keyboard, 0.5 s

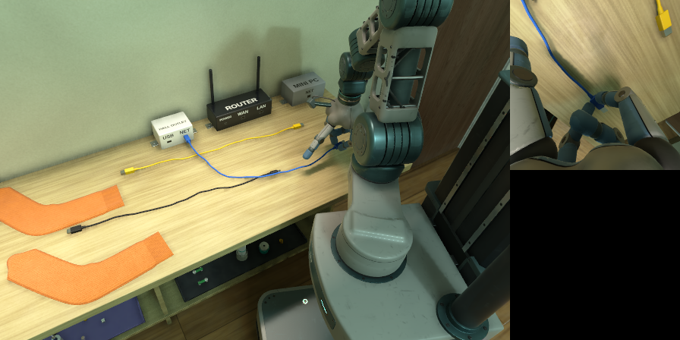R 268 740 818, 2 100 1, 82 -2 57, 84, tips 0 -126 136, 14 0 157, 0 -23 98, -14 0 157. Base. Camera 1551, 2 73 69, 100 -2 0

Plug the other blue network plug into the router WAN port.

> a75 r6 w19 k1 q27 l2 x1
